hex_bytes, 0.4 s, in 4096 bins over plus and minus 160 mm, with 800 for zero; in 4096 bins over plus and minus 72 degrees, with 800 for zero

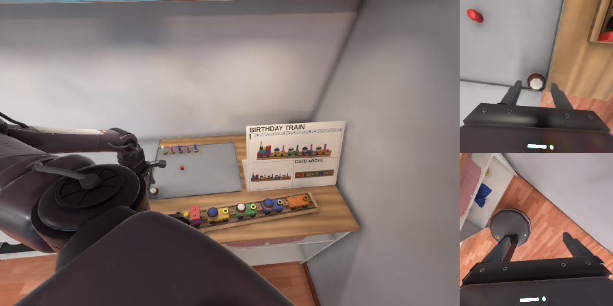R 410 449 -166, 0 100 0, 74 0 -67, 110. L -339 667 393, 0 100 0, 16 0 -99, 61. Base. Head 42 48. Camera 722, 0 74 67, 100 0 0

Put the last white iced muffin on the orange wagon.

8008008008008008000008037FD8E9800800800728800800800800800
